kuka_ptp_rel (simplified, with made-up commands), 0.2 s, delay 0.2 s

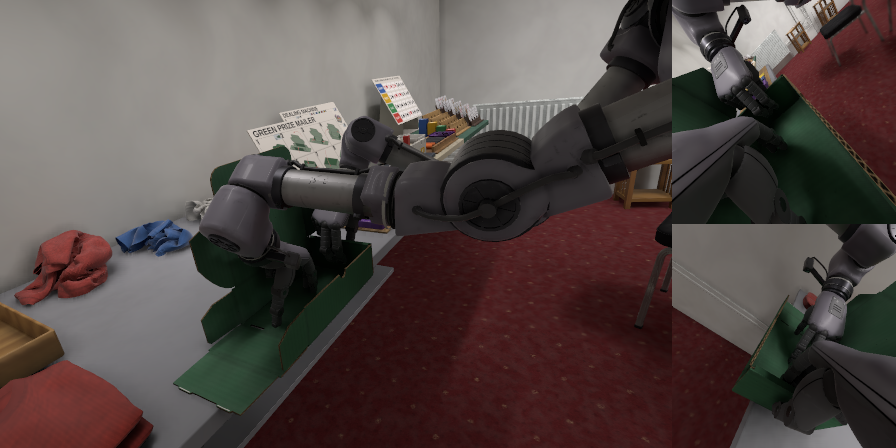R joints 31 -8 90 24 -102 -54, 573 -135 818, 1 -5 -100, 41 91 -4, 7, tips 15 38 123, 21 58 124, 5 62 123, -12 43 54, -28 41 51. L joints 57 -15 37 30 -89 -91, 635 2 796, 10 -5 -99, 21 98 -3, 96, tips 16 10 123, 25 -98 126, 5 -107 125, -11 -40 66, -27 -38 59. Torso joints 366. Base. Camera 394 534 1150, 25 -90 -36, -97 -23 -11

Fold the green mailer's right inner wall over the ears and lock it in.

R: PTP_REL {A1 0.10, A2 -0.02, A3 0.15, A4 -0.01, A5 -0.24, A6 0.12}
R: GRIP(8.9)
R: SET_thumb({thumb_x 0.1, thumb_y -2.3, thumb_z 0.0})
R: SET_index({index_x 0.0, index_y 2.2, index_z 0.8})
R: SET_middle({middle_x 0.0, middle_y -0.2, middle_z -1.1})
L: GRIP(82.5)
